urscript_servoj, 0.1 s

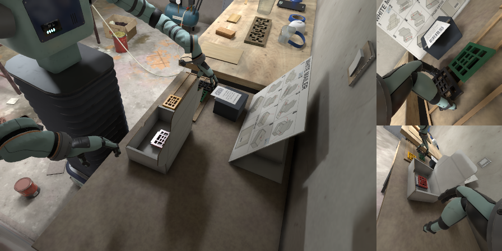R joints 22 47 -4 104 104 -91 -6, 468 -271 151, 8 12 -99, 56 82 14, 66, tips 13 0 104, 17 79 105, 3 79 105. L joints 22 50 -25 96 52 -71 55, 508 338 25, 0 0 -100, -100 -6 0, 77, tips 12 6 104, 18 -84 106, 4 -83 105. Torso joints 324. Base. Camera 810 -451 665, -28 60 -75, 87 49 6
servoj([0.3893, 0.8219, -0.0619, 1.8116, 1.8226, -1.5886, -0.0973]) # right
rq_move(45) # right
set_thumb([0.013, 0.000, 0.104]) # right
set_index([0.017, 0.079, 0.105]) # right
set_middle([0.003, 0.079, 0.105]) # right
servoj([0.3817, 0.8774, -0.4438, 1.6794, 0.9118, -1.2391, 0.9680]) # left
rq_move(12) # left
set_thumb([0.012, 0.006, 0.104]) # left
set_index([0.018, -0.084, 0.106]) # left
set_middle([0.004, -0.083, 0.105]) # left
set_torso([0.324])
set_base([0.000, 0.000, 0.0000])

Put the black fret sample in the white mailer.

set_index([0.018, 0.078, 0.106]) # right
rq_move(60) # left
set_thumb([0.012, 0.001, 0.105]) # left
set_index([0.018, -0.086, 0.106]) # left
set_middle([0.003, -0.083, 0.105]) # left
set_base([0.000, 0.000, 0.0001])
